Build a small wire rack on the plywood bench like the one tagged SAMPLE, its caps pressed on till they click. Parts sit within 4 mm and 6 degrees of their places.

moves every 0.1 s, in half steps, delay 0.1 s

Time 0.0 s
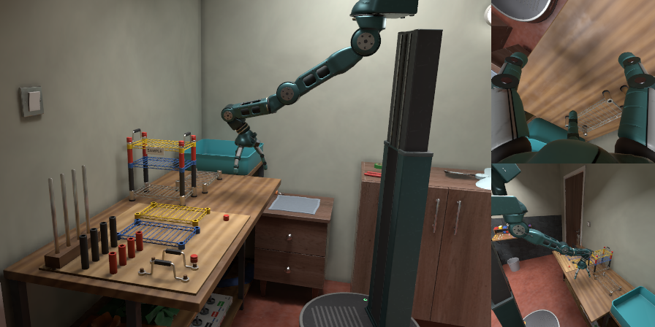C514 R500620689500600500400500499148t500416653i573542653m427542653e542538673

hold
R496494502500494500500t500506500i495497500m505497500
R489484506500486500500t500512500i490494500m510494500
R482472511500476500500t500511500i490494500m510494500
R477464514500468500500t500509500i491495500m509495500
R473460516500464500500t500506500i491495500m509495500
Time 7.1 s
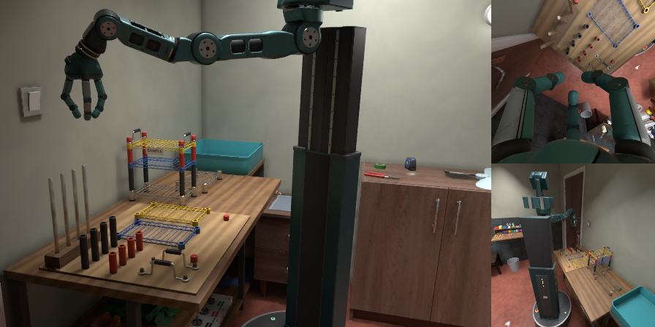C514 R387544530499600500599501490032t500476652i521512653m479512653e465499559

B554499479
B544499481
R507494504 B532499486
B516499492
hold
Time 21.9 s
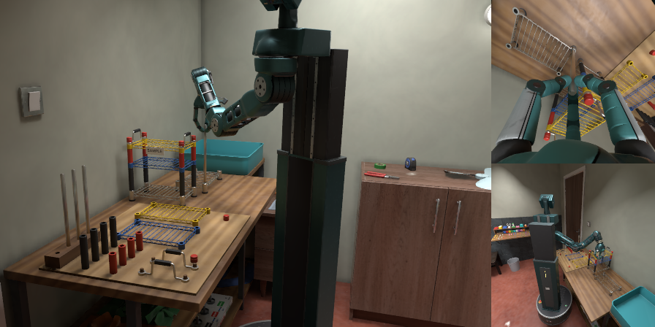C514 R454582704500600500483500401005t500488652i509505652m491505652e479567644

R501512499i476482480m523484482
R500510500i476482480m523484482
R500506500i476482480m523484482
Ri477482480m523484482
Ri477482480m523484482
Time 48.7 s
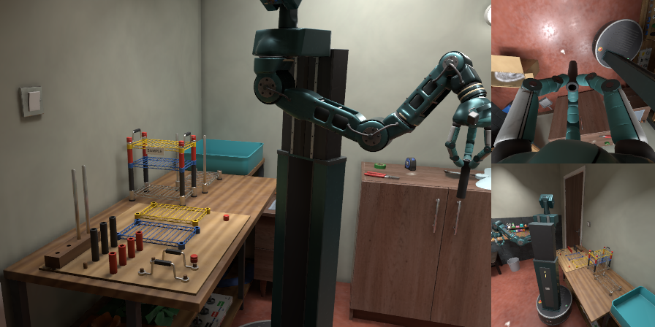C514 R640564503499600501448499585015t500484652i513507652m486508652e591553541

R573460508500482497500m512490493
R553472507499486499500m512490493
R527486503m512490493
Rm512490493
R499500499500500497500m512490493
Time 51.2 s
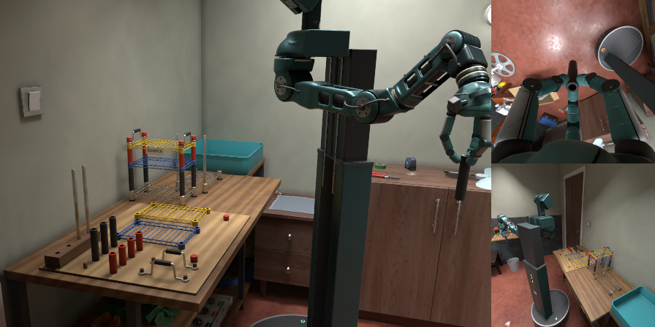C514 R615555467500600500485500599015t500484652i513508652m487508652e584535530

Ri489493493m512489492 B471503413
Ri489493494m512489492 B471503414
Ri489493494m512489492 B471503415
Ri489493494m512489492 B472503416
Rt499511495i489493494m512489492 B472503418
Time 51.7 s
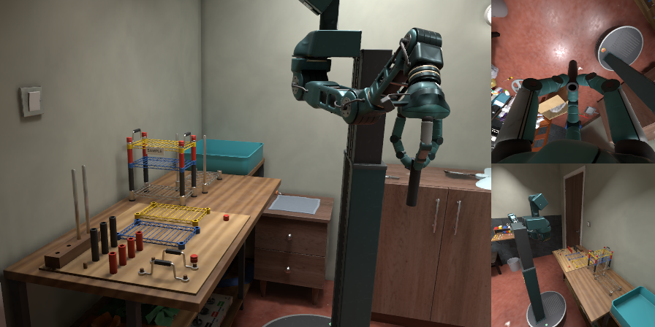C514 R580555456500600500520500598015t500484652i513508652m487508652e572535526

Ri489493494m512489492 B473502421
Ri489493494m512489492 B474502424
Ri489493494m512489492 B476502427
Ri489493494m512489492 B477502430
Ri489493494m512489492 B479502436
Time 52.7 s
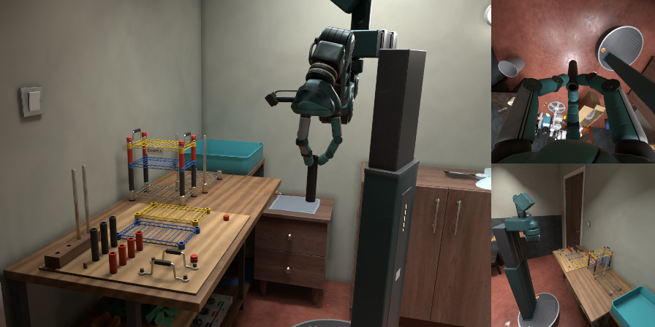C514 R532555461500600500562500578015t500484652i513508652m487508652e557535527

Ri489493494m512489492 B492501473
Ri489493494m512489492 B494501479
Ri489493494m512489492 B496501487
R500498500i489493494m512489492 B499501494
Ri489493494m512489492 B503501493
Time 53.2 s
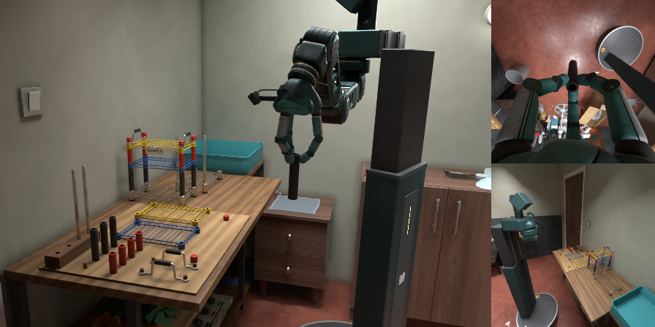C514 R524555465500600500569500573015t500484652i513508652m487508652e555535528

Ri489493494m512489492 B509501485
Ri489493494m512489492 B515501474
R495500506i489493494m512489492 B520500463
Ri489493494m512489492 B525500453
Ri489493494m512489492 B530499445
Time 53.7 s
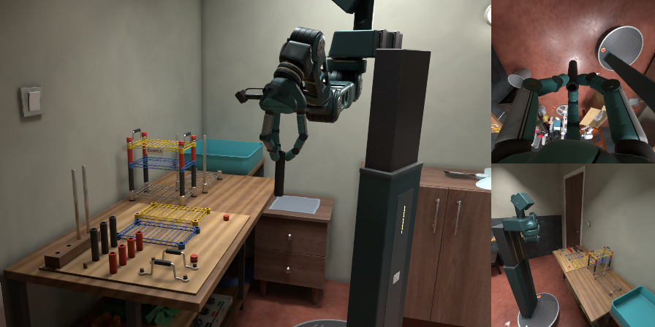C514 R511555474500600500573500568015t500484652i513508652m487508652e544535537

R500498503i489493494m512489492 B535498436
Ri489493494m512489492 B539498428
R496498504i489493494m512489492 B543497423
Ri489493494m512489492 B547496417
R499498504i489493494m512489492 B550495412
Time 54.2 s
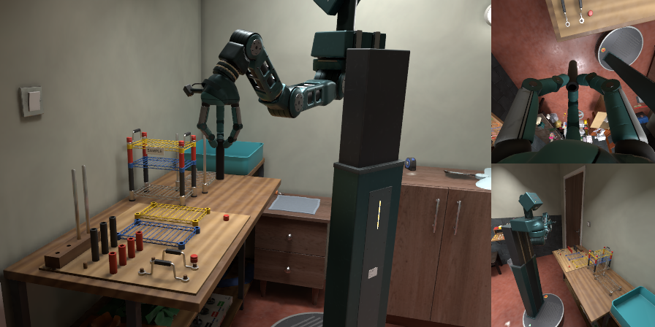C514 R478555505500600500585500553015t500484652i513508652m487508652e524535559

Ri489493494m512489492 B552495412
Ri489493494m512489492 B553494411
Ri490493494m512489492 B555494410
Ri490493494m512489492 B555494411
Ri490493494m512489492 B555494414
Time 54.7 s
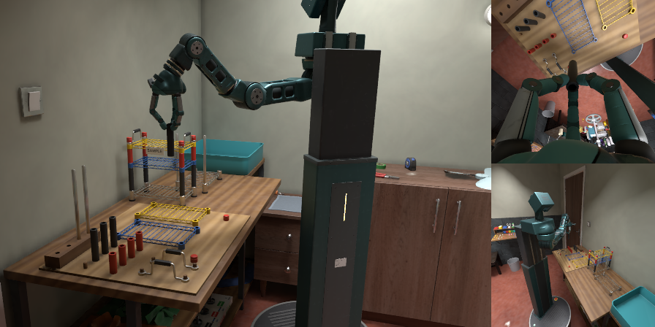C514 R438555567500600500597500525015t500484652i513508652m487508652e499535604

Ri489493494m512488492 B553494416
Ri489493494m512488492 B552494420
Ri489493494m512489492 B549495425
Ri490493494m512489492 B546495431
Ri490493494m512488492 B543496436
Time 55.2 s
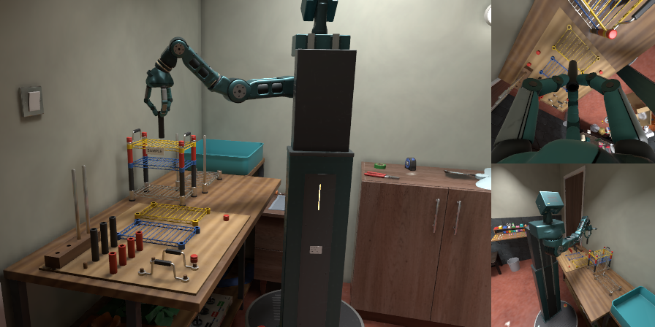C514 R420555639500600500600500494015t500484652i513508652m487508652e489535656

Ri490493494m512488492 B539496442
Ri490493494m512488492 B535497449
R501500496i490493494m512488492 B530497455
Ri490493494m512488492 B525497464
Ri490493494m512488492 B519498473
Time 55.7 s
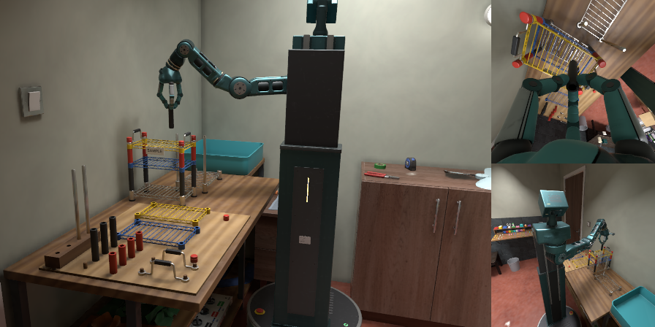C514 R421555692500600500596500472015t500484652i513508652m487508652e491535693

R500500494i490493495m512488492 B514498483
Ri490493495m512488492 B508498490
R498500493i490493495m512488492
Ri489493494m512488492
Ri489493494m512488492
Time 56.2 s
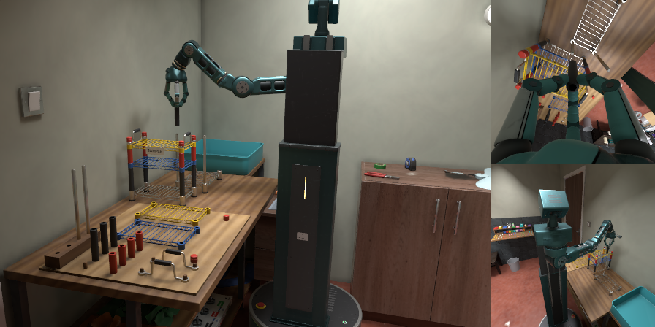C514 R423555707500600500594500466015t500484652i513508652m487508652e494535704

Ri489493494m512488492
Ri489493494m512488492
Ri489493494m512488492
Ri489493494m512488492
Ri489493494m512488492
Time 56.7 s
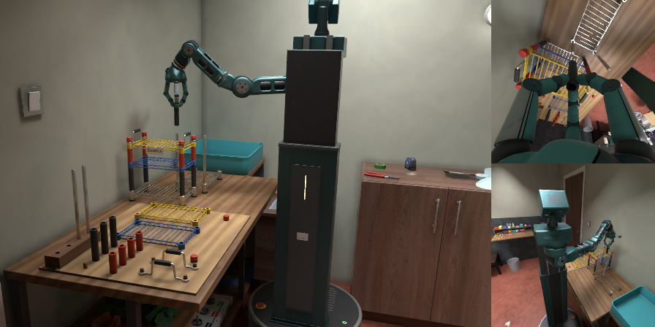C514 R423555707500600500594500466015t500484652i513508652m487508652e494535704

Ri489493494m512488492
Ri489493494m512488492
Ri489493494m512488492 B500500500
R501510501i489493494m512488492
R501526501i489493494m512488492
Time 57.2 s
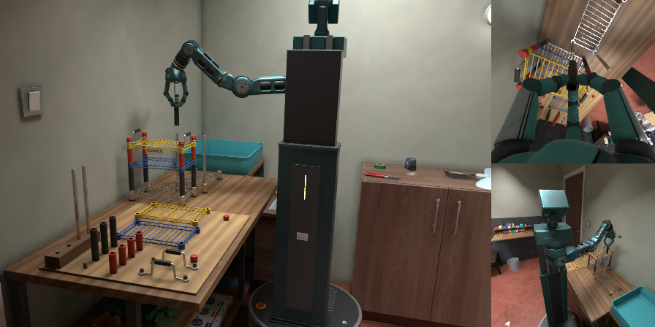C514 R423555707500600500594500466015t500484652i513508652m487508652e494535704

R500534503i489493494m512488492
R500532503i489493494m512488492
R500520503i489493494m512488492
Ri489493494m512488492
Ri490493494m512488492
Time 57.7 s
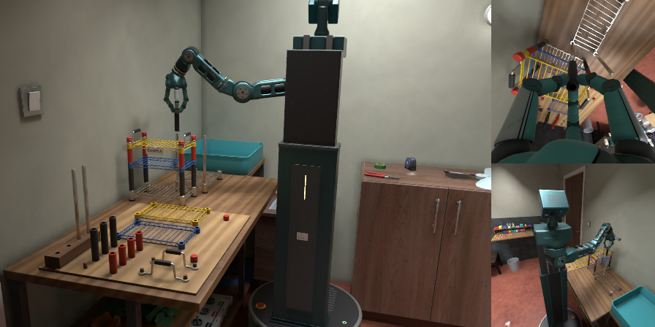C514 R423562707500600500594500466015t500484652i513508652m487508652e495541704

R501500499i490493494m512488492
Ri490493494m512488492
Ri490493494m512488492
Ri490493494m512488492
Ri490493494m512488492
Ri490493495m512488492
Ri490493495m512488492
Ri490493495m512488492
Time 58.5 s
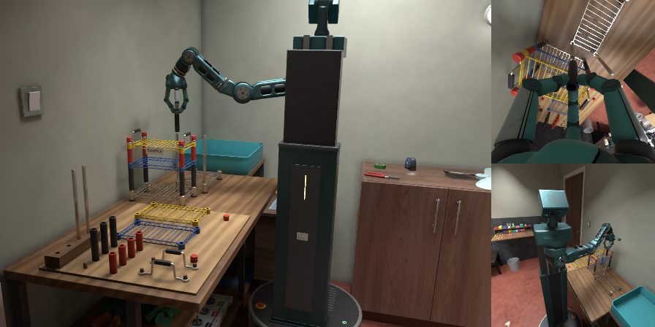C514 R423562707500600500594500466015t500484652i513508652m487508652e495541704

R498502506i490493494m512488492
R498506514i490493494m512488492
R497506519500500503500i490493494m512488492
R497506516i490493494m512488492
R499508510i490493494m512488492
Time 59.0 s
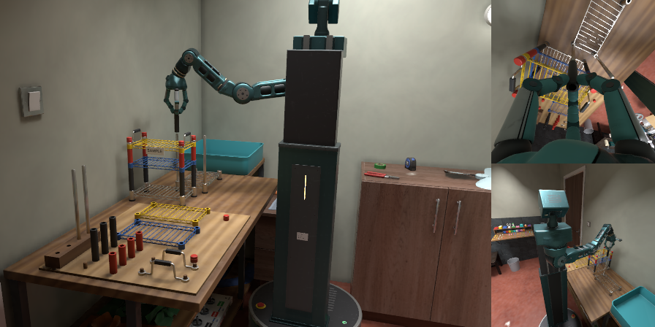C514 R423563710499600500594501466015t500484652i513508652m487508652e495542706

R500512503i490493495m512488492
R500514500i490493495m512488492
R501514499i490493495m512488492
R501510499i490493494m512488492
R500506500i490493494m512488492
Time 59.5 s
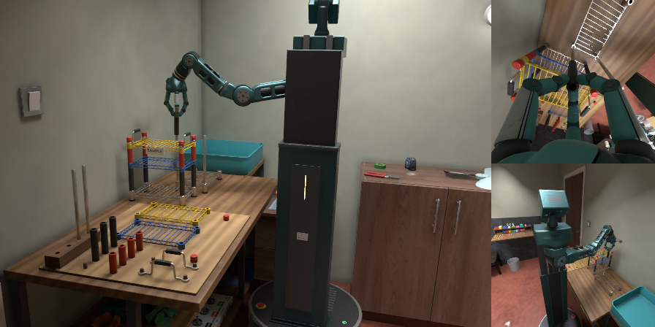C514 R423566710499600500594501466015t500484652i513508652m487508652e495544706

Ri490493494m512488492
Ri490493494m512488492
Rt499510496i491493495m511489493
R501516499t499508496i493495496m508490494
R501540499t499507497i495496497m507491495
R500560500t499506497i496496498m506492496
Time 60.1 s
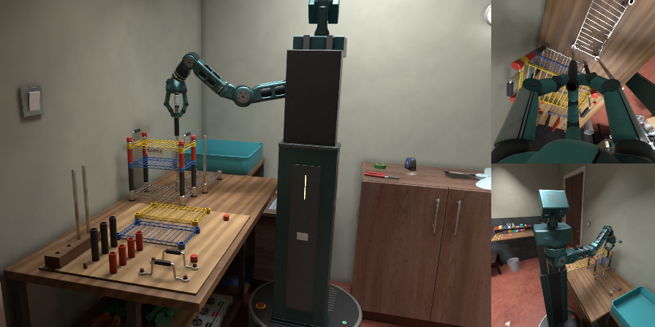C514 R422568710499600500594501466015t500484652i513508652m487508652e495546706

R500568500t500505497i496496498m506493496
R501572501i497497498m506494496
R501572501t500505498i497497498m505494497
R501564501496500504500t500504498i497497498m504495497
R503554503489500512500t500503499i498498499m503496498
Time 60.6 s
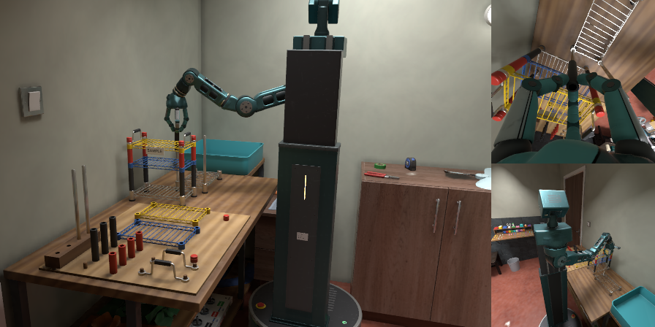C514 R423585711499600500594501466016t500483652i514508652m486508652e499557707

R504546504481500521500i498498499m503496498
R506540505479500527500i498498499m504496498
R507538507476500530500m504496498
R507538504475500528500i498498500m504496498
R507538504473500530500i498498499m504496497
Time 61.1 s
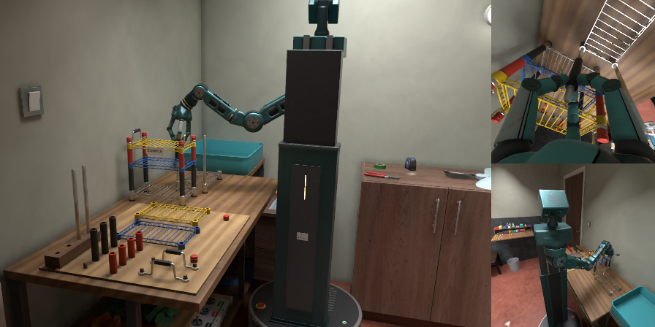C514 R423597711481597485593513465017t500483652i514508652m486508653e509575712

R506538505475500531500t500504498i498498499m504495497
R504542504476500530500i498498499m505495497
R504542504476500527500m505495497
R503550503481500521500m505495498
R501560501488500513500i498498500m505495497
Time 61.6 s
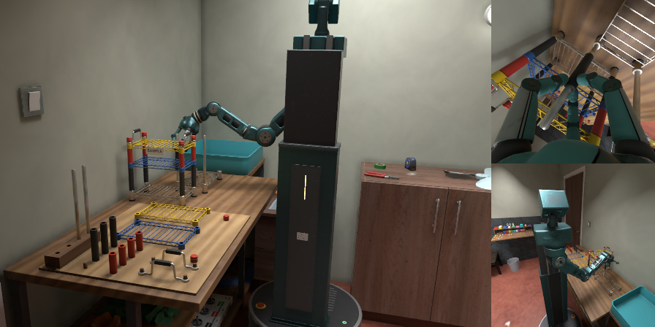C514 R424607712457583465588528461018t500482652i514508652m485509653e524591717

R500560500m506495496
R501554499m506495496
R501536499i497497499m505495497
Rm505495497
R500506500i496497499m506495497
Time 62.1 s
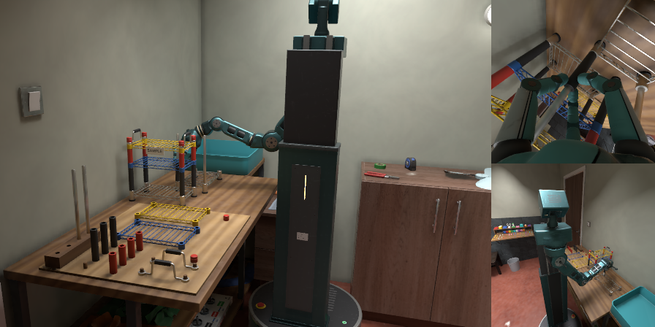C514 R424620712453579460586531459019t500482652i515509653m484509653e530596717

Ri496497498m507494496
Rt500505498i495496498m507494496
Ri496497498m506494496
Rt500502499i498499499m503498498
R501502499t500499500i500500501m499500500
R509490505i501501500
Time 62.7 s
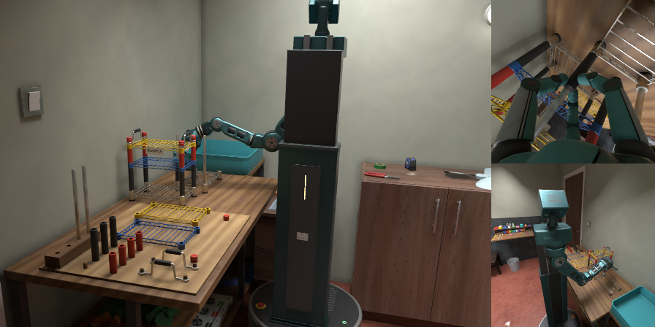C514 R424620712452579460586531459020t500481652i515509652m484509653e530596717

R519472514t500498500i502501500m499501500
R527452524t500498500i503502500m498501500
R536438529501500499500t500497500i504502500m497502500
R533422526507500493500t500491500i509505500m492505500
R525404520512502484500t500493500
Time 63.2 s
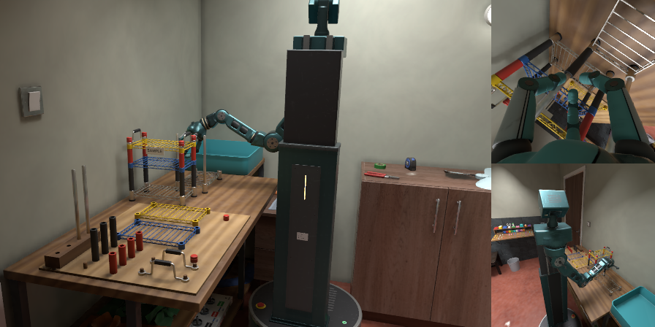C514 R430610717453579461586531459027t500477653i518511653m481511653e531597719

R506392508517502475500
R488390492521504470500i502501500
R472392478522504469500
R461398468521504470500
R463416470517504478500
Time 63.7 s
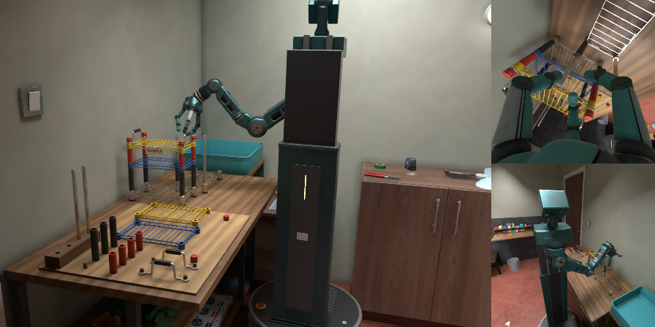C514 R429583716472593477590517461041t500471653i525514653m475515653e513580718

R472440475510504485500m501500499
R484466485507502493500
R493486496503502497500
R500498500
hold
